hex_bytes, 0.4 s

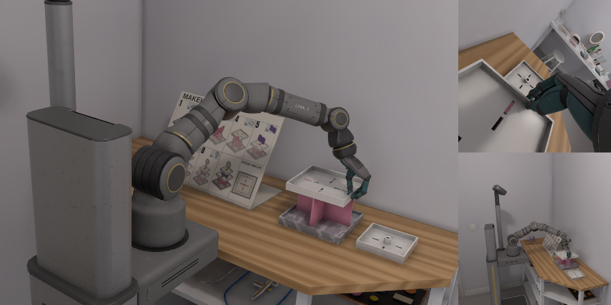R 382 606 1332, -10 99 14, 81 16 -56, 0, tips 13 33 104, 20 44 105, 3 45 105. Base. Camera 736, 2 36 93, 100 -6 0

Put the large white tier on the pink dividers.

8027FF80B800800800F077EA74C84280788B8277FC86C818800800800
